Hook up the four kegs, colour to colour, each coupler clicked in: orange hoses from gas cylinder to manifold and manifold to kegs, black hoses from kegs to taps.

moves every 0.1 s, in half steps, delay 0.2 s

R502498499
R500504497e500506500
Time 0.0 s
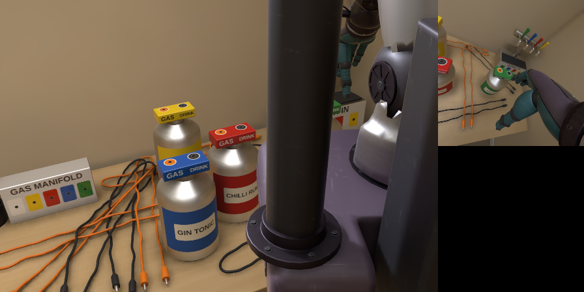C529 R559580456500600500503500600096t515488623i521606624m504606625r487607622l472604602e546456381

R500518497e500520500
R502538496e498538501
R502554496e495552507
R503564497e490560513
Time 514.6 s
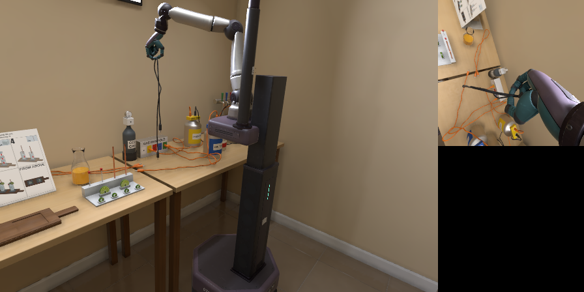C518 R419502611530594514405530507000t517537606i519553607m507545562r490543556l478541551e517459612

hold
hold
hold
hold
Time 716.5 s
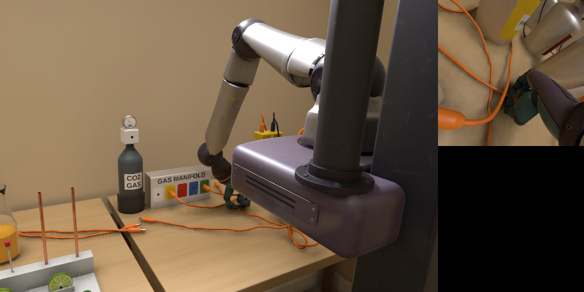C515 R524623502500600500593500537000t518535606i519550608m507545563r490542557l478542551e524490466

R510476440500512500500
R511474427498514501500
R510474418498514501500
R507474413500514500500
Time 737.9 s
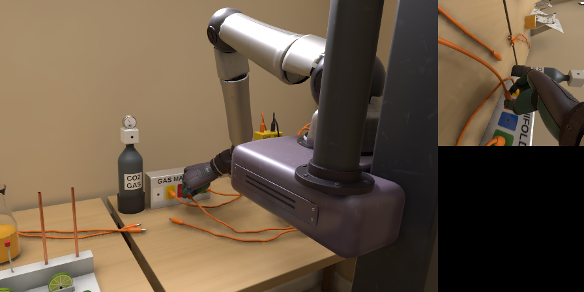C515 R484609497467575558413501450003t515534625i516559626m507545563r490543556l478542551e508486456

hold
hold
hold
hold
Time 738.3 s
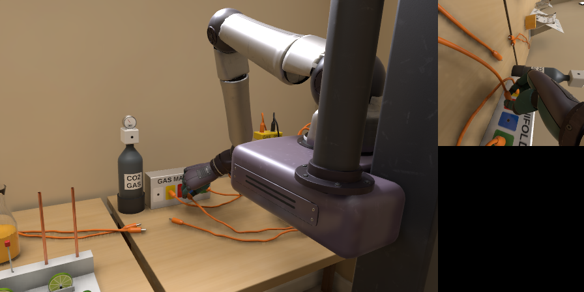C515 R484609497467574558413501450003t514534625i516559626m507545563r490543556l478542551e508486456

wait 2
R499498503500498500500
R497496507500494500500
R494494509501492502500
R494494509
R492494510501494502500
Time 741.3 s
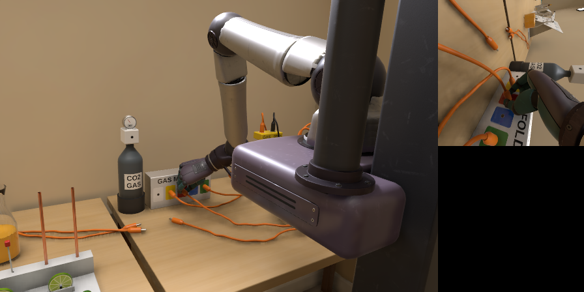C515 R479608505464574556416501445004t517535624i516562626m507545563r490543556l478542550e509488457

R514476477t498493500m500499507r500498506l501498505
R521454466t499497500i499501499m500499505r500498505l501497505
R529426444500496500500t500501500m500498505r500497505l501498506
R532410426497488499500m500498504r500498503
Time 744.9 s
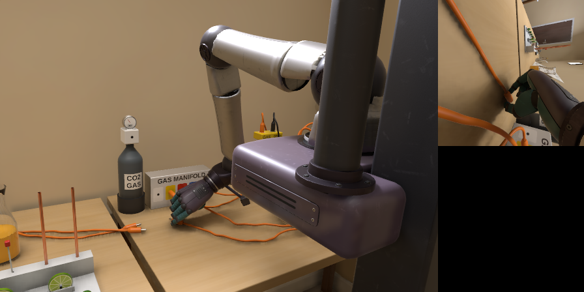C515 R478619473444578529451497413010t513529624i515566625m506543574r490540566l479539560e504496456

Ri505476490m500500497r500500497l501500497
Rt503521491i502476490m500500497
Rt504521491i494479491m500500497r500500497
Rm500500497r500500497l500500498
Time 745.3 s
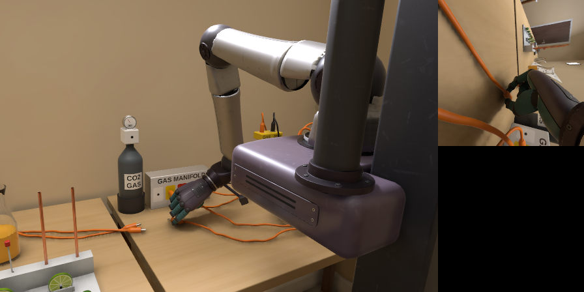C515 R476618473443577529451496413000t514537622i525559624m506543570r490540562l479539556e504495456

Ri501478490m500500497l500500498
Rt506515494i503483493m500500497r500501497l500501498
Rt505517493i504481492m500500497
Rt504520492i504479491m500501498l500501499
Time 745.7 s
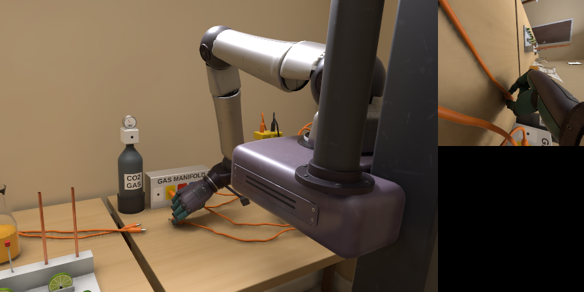C515 R478619473444578529451497413001t511536622i516560624m506544566r490540559l479539553e504496456

Rt503523490i504477489r499501499l500501499
Rm500501499
Rt504524490i504475488r499502499l500501499
R506504499499498498500t505523491i501476489l500501499
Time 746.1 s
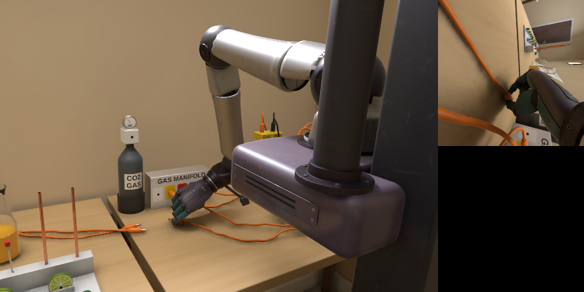C515 R477619473443577529451497413001t510536622i518560624m506544563r490541557l479541552e504496456

hold
hold
hold
hold
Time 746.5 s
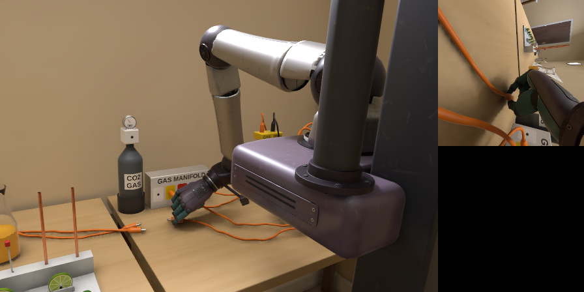C515 R477619473443577528452496412000t506538621i520558624m506545563r490542556l478542551e504496456

hold
hold
Rt512520493i500478490r500501500
hold
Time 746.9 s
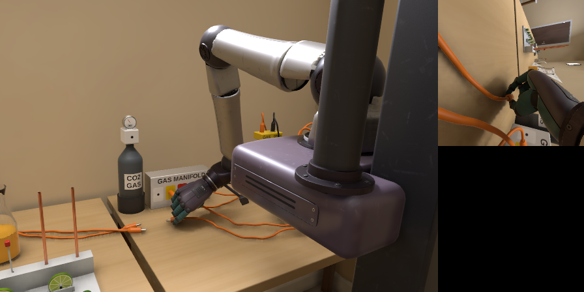C515 R477619473443577528452496412000t504539621i520558624m506545563r490542556l478542551e504496456

R509496499
R510476501t513522492i503477489
R518452503502504499500t512520493i503478490
R528426506502508499500t511512497i502486495r500500499
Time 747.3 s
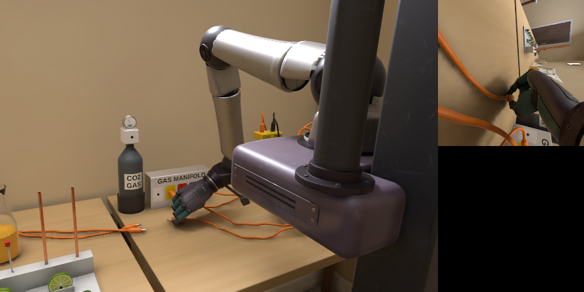C515 R478619473444578528452496412000t503537621i517558624m506545562r490543556l478542551e504495456

R537410517501520497500t510507499i500492497
R546400533500534496500i498494497e520406478
R552404553499548494500i500492497
R558422575499558494500t504510497
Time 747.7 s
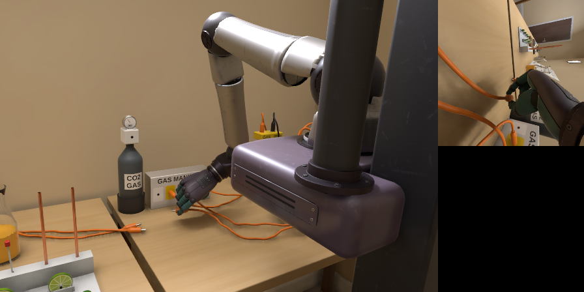C515 R481610474445578531448497414000t506536622i518558624m506545562r490543556l478542551e506487454

R555452596499562494500
R544492609499558494500t501510497
R528528605499546494500
R512554584500528496500t501512496i501486495
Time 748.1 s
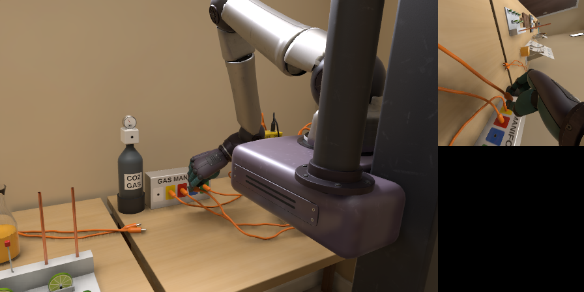C515 R491596487462580546423499436002t510535623i517560625m506545562r490543555l478542551e511474452

R501566558t501515495i501483493
R497562533t502518494i502481492
R496548517503502501500t503520492i503478490
R498528504t505519493
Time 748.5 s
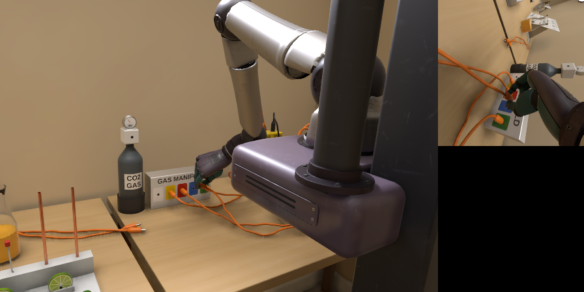C515 R494603500471582550414501449002t508535623i517559624m506545562r490543555l478542551e512480456

Rt506510497i500490496
Rt512506499i493497498
Rt513506500i493496498
Ri498491497
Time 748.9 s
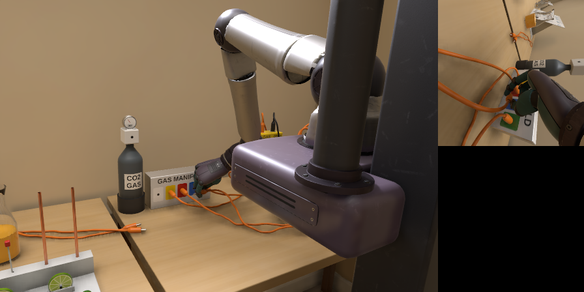C515 R493609503471581551413501450000t502541620i524553623m506545562r490543555l478542551e512486459

Rt505511497i501488496
Rt500512497
hold
hold
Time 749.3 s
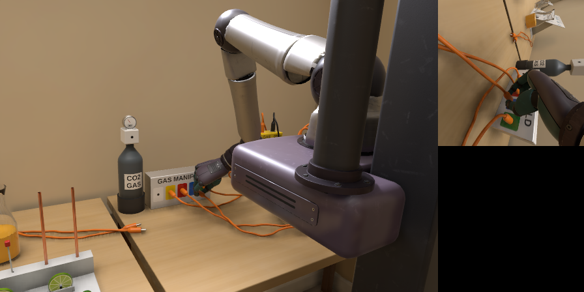C515 R493609503471581551413501450002t511535623i516560625m507545562r490543555l478542551e512486459

hold
hold
hold
hold
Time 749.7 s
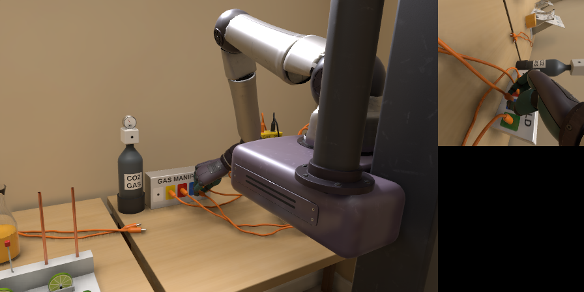C515 R493609503471581551413501450002t508535623i516560625m507545562r490543555l478542551e512486459

hold
R500498500500502500500t502512496i502487496
R497496502500508500500
R494496506500514500500
R494496509500516500500
R493496511500514500500
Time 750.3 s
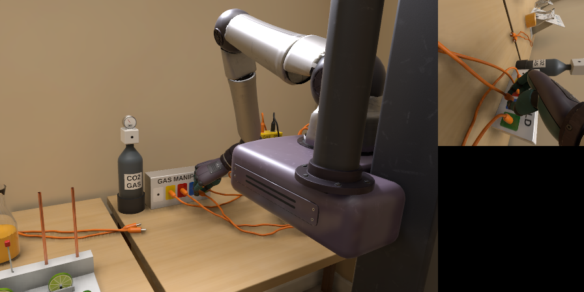C515 R493609503472581552412501452001t506536623i516559625m507545562r490543555l478542551e512486458

R493498511501510502500
R493498511
R493498511
R492498510
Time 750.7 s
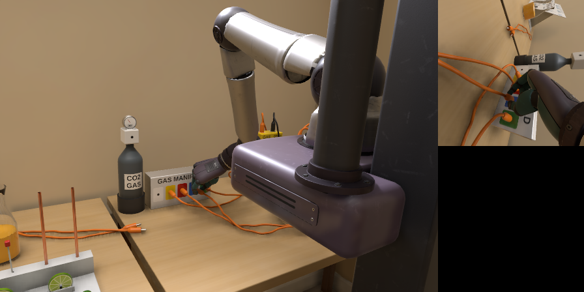C515 R491609505476581554409501459001t506536623i516559625m507545562r490543555l478542551e512485458

R492498510
R489498509
R490496511
R490496514t502516494i503485494
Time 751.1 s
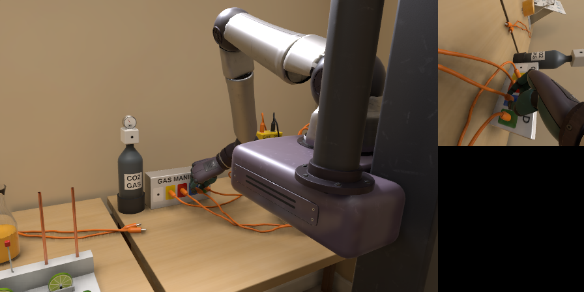C515 R490609507476581554409501459001t506535623i516559625m507545562r490543555l478542551e512486458

R492496517t501519493i503483493
R491496520t500522491i503480491
R490496518t500524490i502478490
R491496520t502525489i502476488
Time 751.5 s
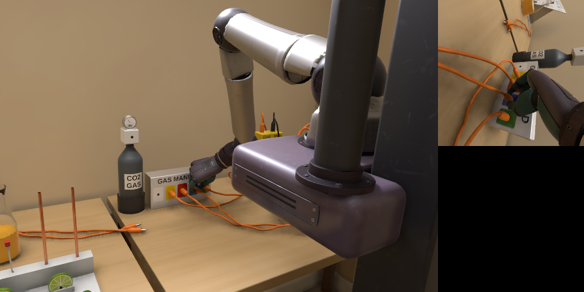C515 R489609508477581554409501459001t507535623i518558624m506545562r490543555l478542551e512486458

R493496519i502476488
Ri501476488
R500500500500500500500t514524491i502476488
hold
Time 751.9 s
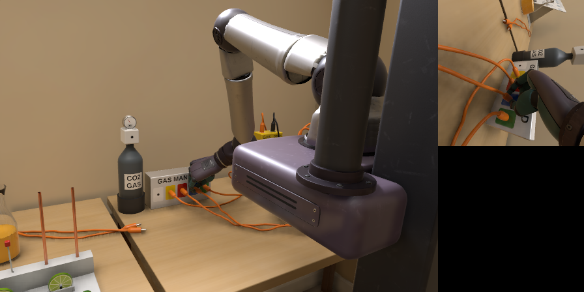C515 R489609509477581554409501459000t503540621i519557624m506545562r490543555l478542551e512486458

hold
R501500502
hold
R502498499
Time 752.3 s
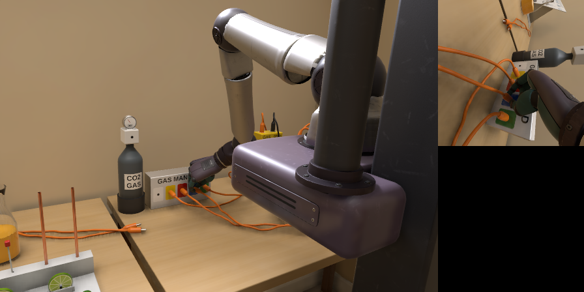C515 R489609508477581554408501460000t503539621i518557624m506545562r490543555l478542551e511486458

hold
hold
hold
R502498499
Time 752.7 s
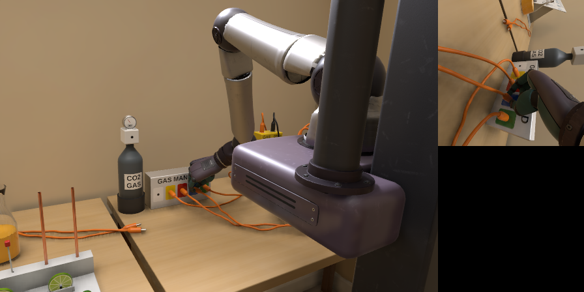C515 R489608508477581554409501460000t503539621i518556624m506545562r490543555l478542551e511486458

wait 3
Rt515524490
Rt514517494i502483492m500500502r500499502l500499501
Rt513503500i500496498m500499504r500498506l501498505
Rt510491502i498507501m500500507
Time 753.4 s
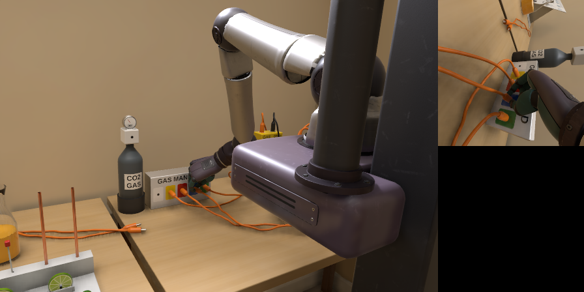C515 R489608508477581554409501460000t503540621i518556624m506545562r490543555l478542551e511486458

Rt511490503i498509502m500499506r500499508l501499507
Rt509489502i497509501
Ri499505501m500500502l500500504
Rt501498500i499501500m500500502
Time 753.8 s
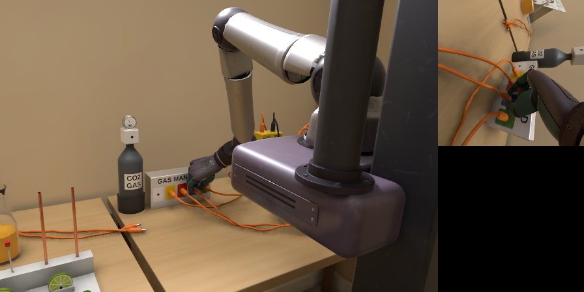C515 R489608508477581554409501459008t513531624i516564625m507544569r490541563l479539557e511485458

Rt499501500i500499500m500500502
Rm500500502
Rt499501500m500500502
Rm500500502
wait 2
R504502500503496501500
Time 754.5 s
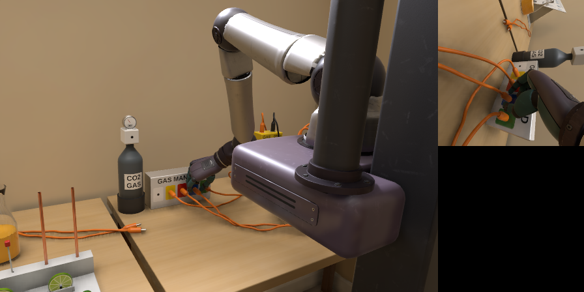C515 R489608508477581554409501459011t515528624i515565625m507543574r490541566l479539560e511486458

R506504501504490502500
R507506500507486503500
R509506499508484505500
R508504497508484505500
R508502497508486505500
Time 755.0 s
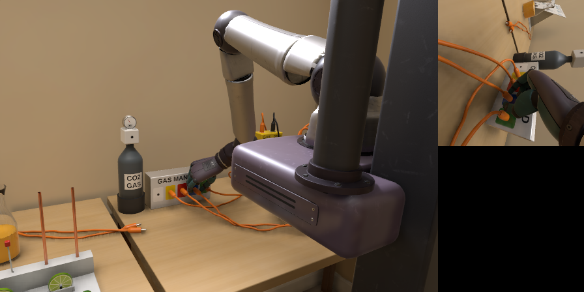C515 R489609508473580554411501455011t515528624i515565625m507543574r490541566l479539560e512487459

R503500498505490504500
hold
hold
hold
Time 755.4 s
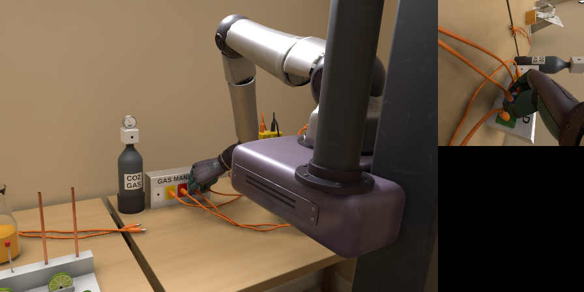C515 R490610508467577555414500448011t515528624i515565625m507543574r490541566l479539560e513489460

Rt500505500i501495500
hold
Ri501495500
Rt500504500i500499500
Rt500504500
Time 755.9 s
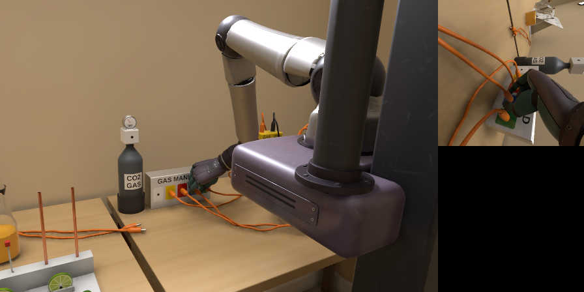C515 R490610508467577555415500448007t515531624i516563626m507543574r490541566l479539560e513489460

Rt500502500
Rt501509497i502487496m500500499r500500499l500500499
Rt502520492i504475490m500500497r500500497l500500497
Rt503528487i506468485l501500497
Rt503528487m500500497r500500497
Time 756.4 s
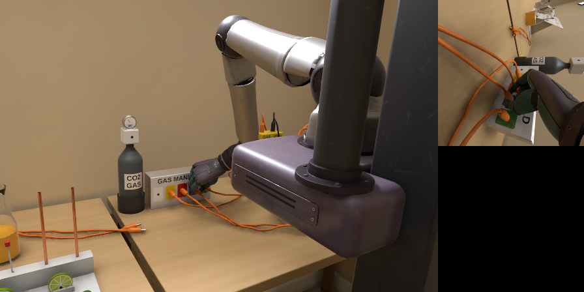C515 R490610508467577555415500448002t516535624i516561626m507543573r490541565l478539559e513489460

Rt503528487m500500497r500500497l501501498
Rm500500497l501500498
Rm500500497r500500497l500500498
Rm500500497l500500498
Rm500500497r500501497l500500498
R499498503
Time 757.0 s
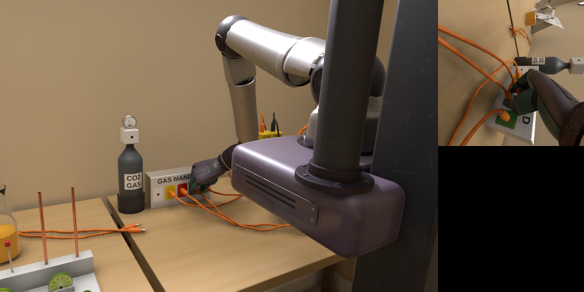C515 R489610508467577555415500448001t515536624i516560625m507544568r490541560l479540555e513489460

R495496508m500500497r500501498l500501498
R492496514
R492496517
R491496520m499501499r499501499l500501499
R491496520503500501500
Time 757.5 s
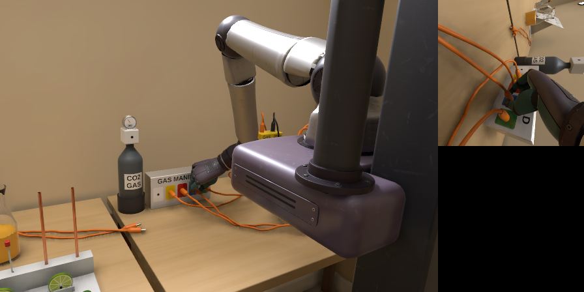C515 R489610508467577554415500448001t516536624i516560625m507544564r490541557l478541552e513489460

R491494520
R491494520
R492494521
R495496515
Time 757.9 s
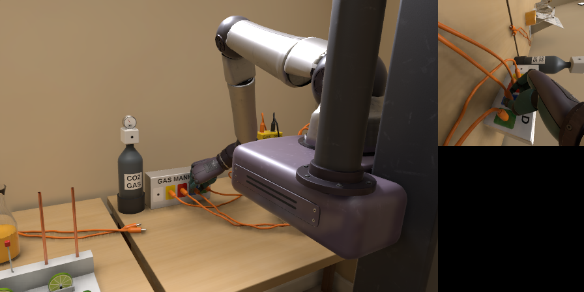C515 R488609509467577554415501447001t518536624i516560625m506545563r490542556l478542551e513490460

hold
hold
R497496511t500514495i502484494
R500496507t499500500i500499500
R502496503t500498500i500502500
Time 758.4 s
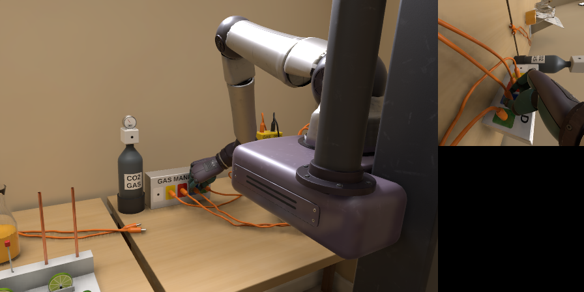C515 R488609510467577554415501447001t518536624i516560625m506545563r489542556l478542551e513490460

R505498497t499496500i500504500
R507498493t500496500i500504500
R509496488t500497500
R512484481504502502500
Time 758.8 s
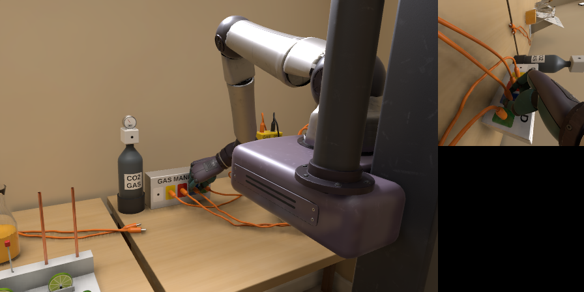C515 R488609511467577555415501447005t518534624i516563626m506545563r489542556l478542551e513490460

R515468472506504506500t499498500i499500500m500499503r500499502l500499502
R519446458510506508500t498498501m500497504r501497503l501498503
R519430448512512509500t497498501m500499507r500499506l501498506
R513416433514522510500m500500504r500499504l500500504
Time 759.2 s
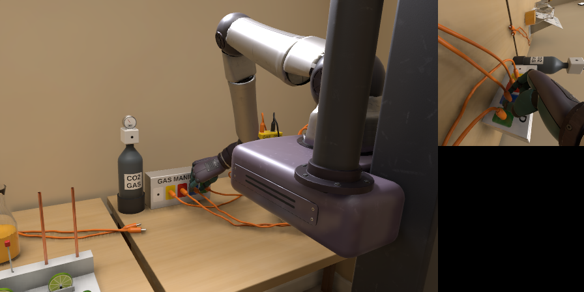C515 R490607508467575556414501448009t518531624i516566626m506545563r490542557l478542552e514487460

R501408422511534514500t499499500m500500503r500500503l500500503
R483412416507546519500m500500502r500500502l500500502
R466420420506552525500m500500502r500500502
R455434424502556527500m500500502r500500502
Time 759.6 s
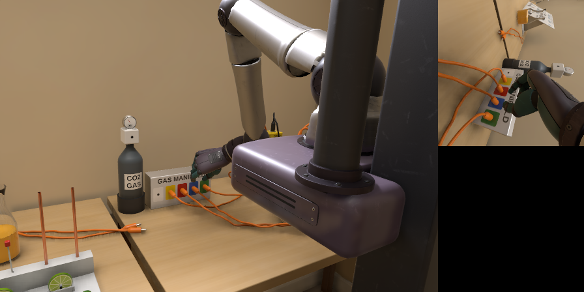C515 R491593497470569566408498461010t516529625i515566626m506543569r490540562l478540557e514470453

R451444429504558528500m500500502r500500502l501500501
R452454434505560527500m500500502r500500502
R453458435506562525500m500500502
R459462438507562522500m500501502l500499501
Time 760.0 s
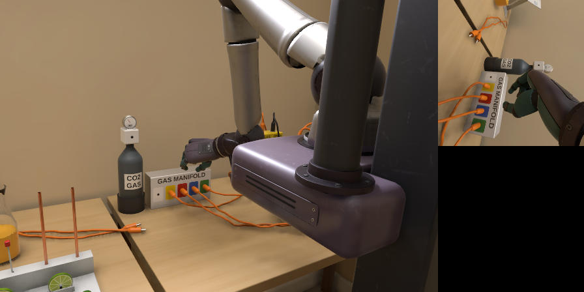C515 R485583487480564574402486486011t515528625i515566626m506542571r490540564l478540558e512464446

R467466440506564517500
R484472440500564512500
R499474437494566509500m500501501
R513476433485564510500
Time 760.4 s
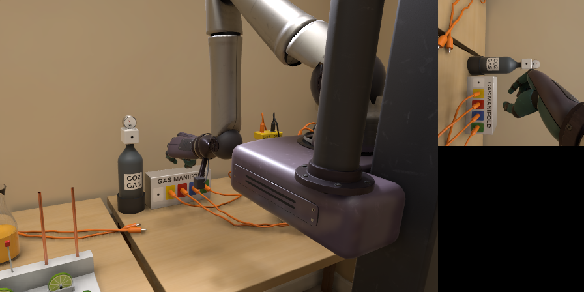C515 R478576477499560580406473519011t515528625i515566626m506543573r490540566l479539560e504462438

R520476433479564511500
R520480438475562513500
R515484448475562513500
R502494466479564508500
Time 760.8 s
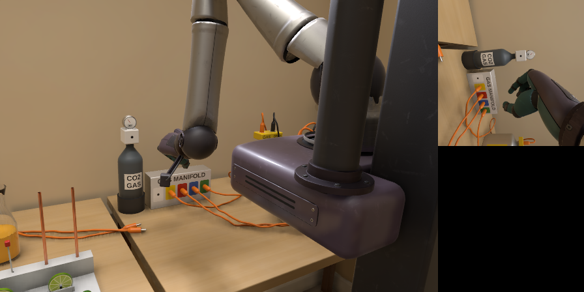C515 R479572467523566572420470552011t515528625i515566626m506544574r490540566l479539560e501458430

R488508484483564499500
R472526501480564487500
R461544513476560477500
R454562517473556475500
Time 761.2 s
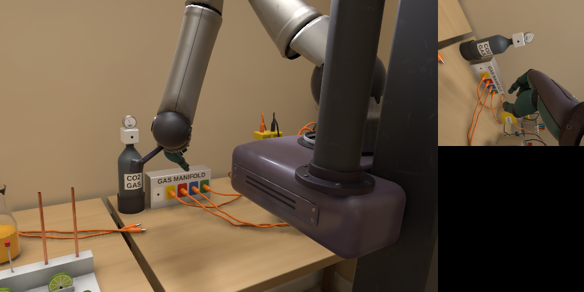C515 R480572459544575550448476582011t515528625i515566626m506544574r490540566l479539560e501456428

R451574519472554477500
R446586512479556485500
R442596505486556492500
R435608493493554497500
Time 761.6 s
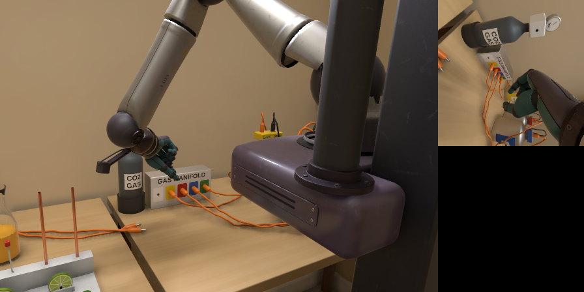C515 R474580461563573525472492596011t515528625i515566626m506544574r490540566l479539560e496466432

R430612487499550498500
R435606482502542499500
R441594480504534500500
R454574484506526501500
